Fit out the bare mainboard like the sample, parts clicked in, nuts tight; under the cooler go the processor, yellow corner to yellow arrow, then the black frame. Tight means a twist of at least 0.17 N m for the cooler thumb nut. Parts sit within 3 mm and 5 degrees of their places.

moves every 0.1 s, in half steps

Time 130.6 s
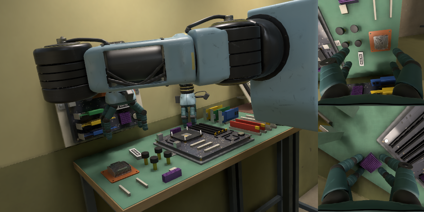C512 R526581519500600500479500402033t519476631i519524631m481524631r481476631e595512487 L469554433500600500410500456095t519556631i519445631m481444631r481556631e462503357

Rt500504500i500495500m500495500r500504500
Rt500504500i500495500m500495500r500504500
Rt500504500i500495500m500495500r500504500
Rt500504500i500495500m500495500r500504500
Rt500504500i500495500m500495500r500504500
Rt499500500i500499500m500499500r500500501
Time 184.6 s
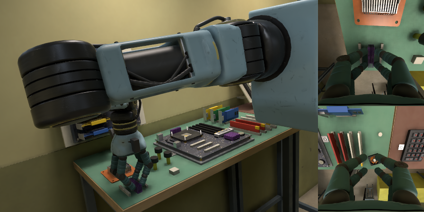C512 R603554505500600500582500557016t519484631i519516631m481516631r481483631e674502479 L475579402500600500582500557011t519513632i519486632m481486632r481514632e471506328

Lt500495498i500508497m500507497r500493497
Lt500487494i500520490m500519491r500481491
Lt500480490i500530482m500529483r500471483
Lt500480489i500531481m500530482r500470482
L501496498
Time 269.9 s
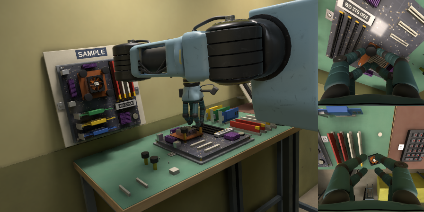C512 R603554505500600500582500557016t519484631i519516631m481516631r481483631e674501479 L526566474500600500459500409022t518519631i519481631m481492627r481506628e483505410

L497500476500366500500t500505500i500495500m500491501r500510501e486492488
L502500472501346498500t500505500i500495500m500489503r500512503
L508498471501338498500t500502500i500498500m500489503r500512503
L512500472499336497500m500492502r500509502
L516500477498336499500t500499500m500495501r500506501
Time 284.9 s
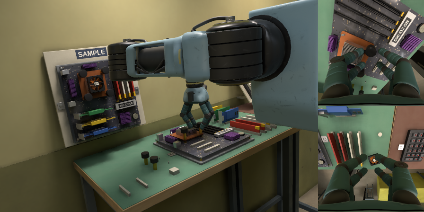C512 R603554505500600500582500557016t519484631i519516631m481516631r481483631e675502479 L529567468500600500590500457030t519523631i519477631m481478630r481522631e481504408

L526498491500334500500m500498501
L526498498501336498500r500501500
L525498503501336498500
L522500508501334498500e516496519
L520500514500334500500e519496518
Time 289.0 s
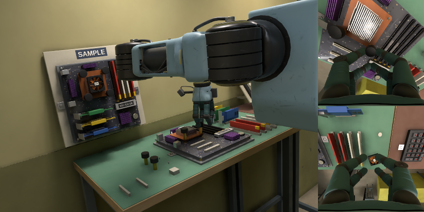C512 R603554505500600500582500557016t519484631i519516631m481516631r481483631e675502479 L534567470500600500552499586018t518516630i519482631m481495626r481505626e485504412

L482496478500666500500
L478496482500666500500
L475496487500664500500
L473498493502664501500t500475488i500538477m500523485r500477485
L474498499502664501500
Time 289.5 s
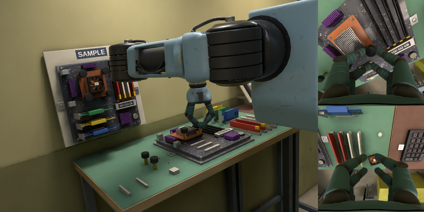C512 R603554505500600500582500557016t519484631i519516631m481516631r481483631e675502479 L530567468500600500600500490018t518517630i519483631m481495626r481505626e481505409

L475498505502666501500i500537477m500522485r500478485
L478496511502666501500i499536478r500478486
L481496516500666500500t500476489m500522486
L486496520500664500500i499536479r500479487
L491496523500664500500
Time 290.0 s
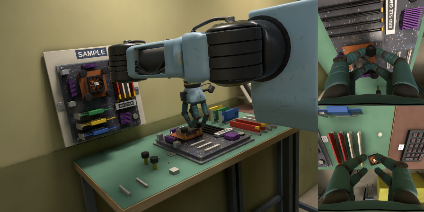C512 R603554505500600500582500557016t519484631i519516631m481516631r481483631e675502479 L526567470500600500534500406018t518517630i519483631m481495627r481505626e481505408

L496496524502664501500
L501496523502658501500t500476489i499535480m500520487r500480487
L503496517503616499500
L503496509500568500500
Lt500477490i499534481m500520488r500480488
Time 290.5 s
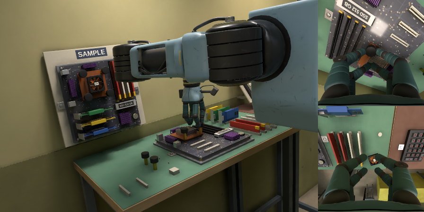C512 R603554505500600500582500557016t519484631i519516631m481516631r481483631e675502479 L526567474500600500454500411018t518517631i519483631m481495627r481505627e483505411

Li499534481
Li499534481m500519488
Li499533481r500481488
L499498497501496498500t500488496i499518493m500510495r500490495
L499498497501494498500t500499500i500499500m500501500r500501500
L497498493501468498500t500502500i500498500m500498500r500502500e495492497
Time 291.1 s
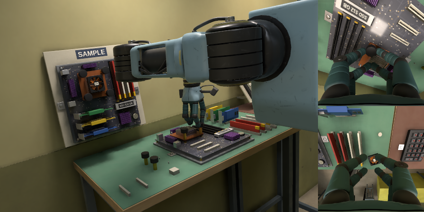C512 R603554505500600500582500557016t519484631i519516631m481516631r481483631e675502479 L526567474500600500452500412020t518518631i519482631m481494627r481506627e484505411

L496498485500424500500t500504500i500496500m500496500r500504500
L496498478500382500500t500505499i500495499m500490501r500509501
L499500473500354500500t500505500i500496500m500488503r500511503
L503500471500342500500t500502500i500498500m500489503r500511503
L509500472501336498500m500492502r500508502
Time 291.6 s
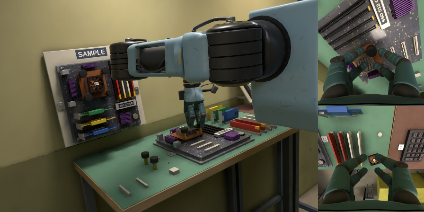C512 R603554505500600500582500557016t519484631i519516631m481516631r481483631e675502479 L526567471500600500522500403031t518524631i519477631m481483630r481517629e482504409

L513498475501334498500t500499500m500495501r500506501
L519498479501334498500m500496501
L521498483498336499500r500502501
L524500490498336499500
L525500495498336499500
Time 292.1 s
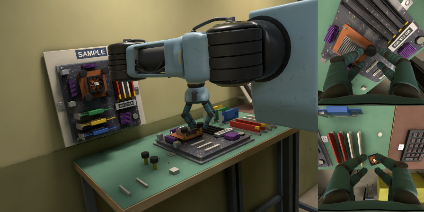C512 R603554505500600500582500557016t519484631i519516631m481516631r481483631e675502479 L529567468500600500598500478030t518523631i519477631m481477631r481523631e481504408

L526500501500334500500
L523498506500334500500
L521498512500334500500e516494519
L517498517501334498500e519496518
L514498519501334498500
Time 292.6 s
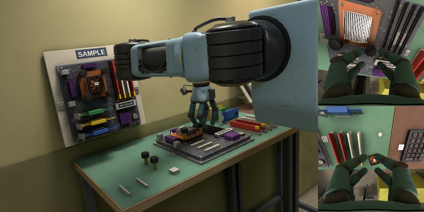C512 R603554505500600500582500557016t519484631i519516631m481516631r481483631e674502479 L534567469500600500562500579030t518523631i519477631m481477631r481523631e484504411

L508500520500336500500
L501498523500336500500
L497500522500336500500
L491498520500336500500
L485498519500334500500
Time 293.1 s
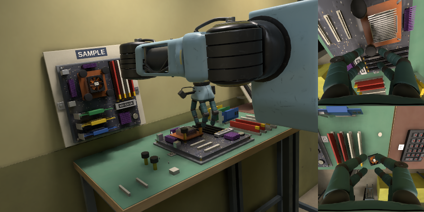C512 R603554505500600500582500557016t519484631i519516631m481516631r481483631e674502479 L535567474500600500456500590030t518523631i519477631m481477631r481523631e487504414

L480498515500334500500
L478500511501334498500
L475500505501336498500
L474500499500336500500
L473498493500336500500
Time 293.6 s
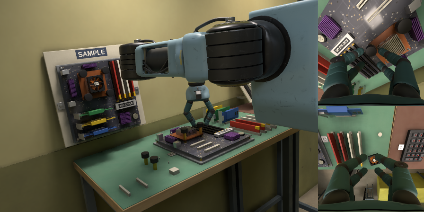C512 R603554505500600500582500557016t519484631i519516631m481516631r481483631e674502479 L530567477500600500400500499030t518523631i519477631m481477631r481523631e487505414

L478498492500362500500
L486498493500410500500
L495498494500456500500
hold
hold
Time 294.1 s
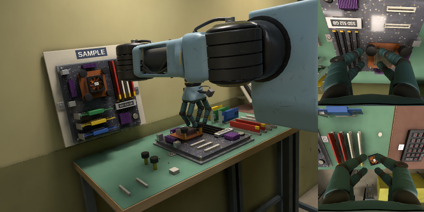C512 R603554505500600500582500557016t519484631i519516631m481516631r481483631e675502479 L528567476500600500419500441030t518523631i519477631m481477631r481523631e485505412

hold
L499500497500502500500t500495500i500504500m500505500r500495500
L499500497500504500500
Lt500495500i500504500m500505500r500495500
L501498498500510500500t500495500i500504500m500505500r500495500
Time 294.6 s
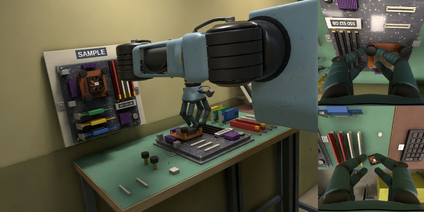C512 R603554505500600500582500557016t519484631i519516631m481516631r481483631e675502479 L528567476500600500418500442023t518519631i519480631m481482631r481518631e485505412

L507498500500546500500t500501500i500504500m500504500
L514498505500590500500t500493497i500511496m500510496r500490496
L519498504502628501500t500479490i500531484m500529484r500471484
L524498500503646499500t500468481i500544469m500540469r500459469
L525498495503654499500t500468481i500544468m500533473
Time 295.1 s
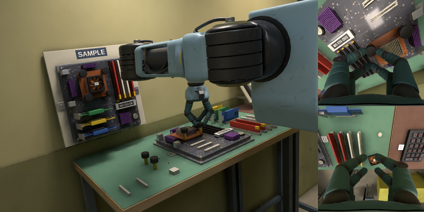C512 R603554505500600500582500557016t519484631i519516631m481516631r481483631e675502479 L531567477500600500400500506018t518517630i519483630m481495626r481505626e487505414

L524498490500656500500t500469482m500531475r500469475
L522498486500658500500i500543469m500530476r500470476
L520498482499656502500t500470483
L516498477502656501500
L511496474502656501500
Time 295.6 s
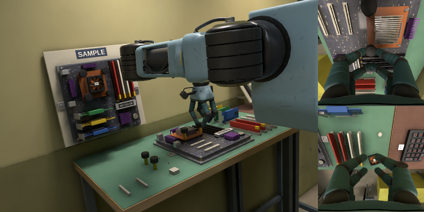C512 R603554505500600500582500557016t519484631i519516631m481516631r481483631e675502479 L535567474500600500457500590018t518517630i519483630m481495626r481505626e487505414

L505496472502658501500
L499498473500658500500e486492488
L494498474500658500500
L488498475502656501500
L484498477502656501500
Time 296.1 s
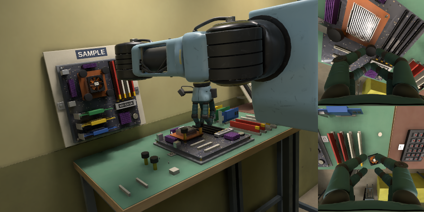C512 R603554505500600500582500557016t519484631i519516631m481516631r481483631e675502479 L534567469500600500559499581018t518517630i519483630m481495626r481505626e485504412

L481498482502656501500
L479496485502658501500
L475496490500658500500
L473496496500658500500
L474496502500658500500
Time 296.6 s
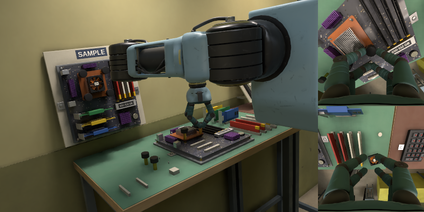C512 R603554505500600500582500557016t519484631i519516631m481516631r481483631e675502479 L530567467500600500599500488018t518517630i519483630m481495626r481505626e481504409

L477496506502656501500
L478496511502656501500
L483496515502656501500
L486496520500658500500
L492496522500658500500
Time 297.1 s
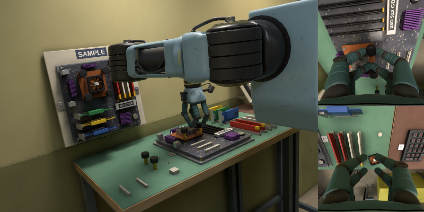C512 R603554505500600500582500557016t519484631i519516631m481516631r481483631e675502479 L526567470500600500537500407018t519517630i519483630m481495626r481505626e481504408

L495496521500650500500
L499496516501610498500
L502496508501566498500
hold
hold
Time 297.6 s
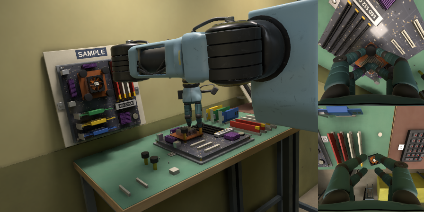C512 R603554505500600500582500557016t519484631i519516631m481516631r481483631e675502479 L526567473500600500479500402018t519517630i519483630m481495626r481505626e483505410

L501496498
hold
L501496498500500500500
L501496498500498500500t500484494i500525488m500517490r500483490
L502496497500496500500t499500500i500499500m500499500r500499500
L502496494500474500500t500502500i500498500m500498500r500502500
L502498487500438500500t500503500i500496500m500496500r500504500
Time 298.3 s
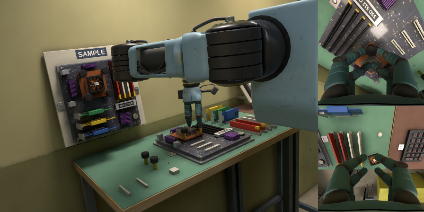C512 R603554505500600500582500557016t519484631i519516631m481516631r481483631e675502479 L526567473500600500482500402022t519519630i519481631m481493627r481506627e483505410

L501498481500402500500t500503500i500497500e491494492
L501500477501378498500e490494490
L504500476501368498500i500499500m500497501r500503501
L509500477501364498500t500499500i500499500m500492502r500509502
L514500480498362499500t500500501i500499500m500490503r500511503
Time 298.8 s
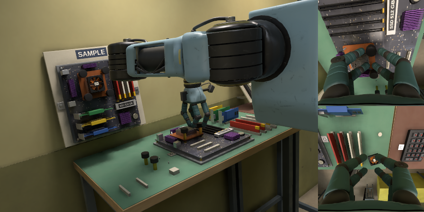C512 R603554505500600500582500557016t519484631i519516631m481516631r481483631e675502479 L526567470500600501555501417027t519522630i519478631m481488627r481511628e481504408

L517498483498362499500t500501500m500490503r500510503
L519498486498360499500i500499500m500493502r500507502
L521498490500362500500t500501500
L519500494500384500500m500497501r500503501
L512500496500424500500
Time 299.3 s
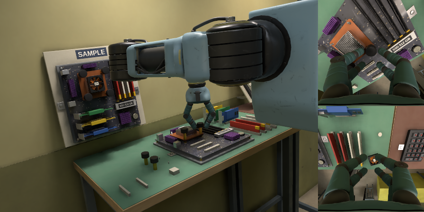C512 R603554505500600500582500557016t519484631i519516631m481516631r481483631e675502479 L530567468500600500600500494030t519523631i519477631m481479630r481522630e481504409

hold
hold
hold
hold
Lt500495500i500504500m500504500r500495500
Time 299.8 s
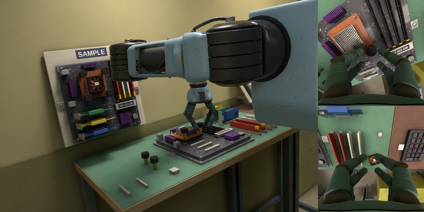C512 R603554505500600500582500557016t519484631i519516631m481516631r481483631e674502479 L531567468500600500599500510030t519523631i519477631m481478631r481523631e482504409

hold
Lt500495500i500504500m500504500r500495500
Lt500495500i500504500m500504500r500495500
Lt499500500i500499500m500504500r500495500
Li500499500m500504500r500495500
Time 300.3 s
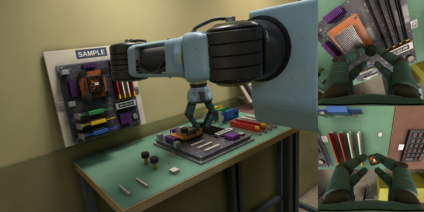C512 R603554505500600500582500557016t519484631i519516631m481516631r481483631e675502479 L531567468500600500599500510023t519519632i519480631m481484631r481515631e482504409

Lm500504500r500495500
Lm500504500r500495500
Lm500504500r500495500
Lm500504500r500495500
Lm500504500r500495500
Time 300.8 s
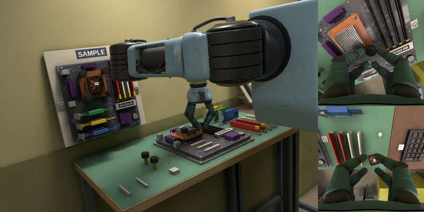C512 R603554505500600500582500557016t519484631i519516631m481516631r481483631e675502479 L531567468500600500599500510024t518519631i519479631m481489631r481508631e482504409

Lm500504500r500495500
Lt501499500i500501500m500501500r500499500
Lt501485494i500522491m500519490r500481489
Lt500471485i500541476m500536473r500464471
Lt500464476i500548460m500543457r500457455
L498498496500504500500t500466477i500547461m500542458
